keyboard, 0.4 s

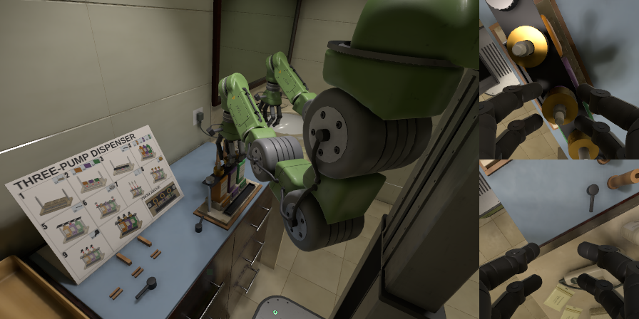R 161 423 1025, -1 100 -1, -55 0 83, 36, tips 19 -26 147, 18 26 146, -18 27 146, -18 -26 147. L -1 457 741, 0 100 -1, -55 1 83, 33, tips 18 24 147, 18 -24 146, -18 -25 147, -18 25 146. Base. Camera 650, 4 52 85, 100 -8 0

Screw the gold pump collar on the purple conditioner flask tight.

L> q48 x1
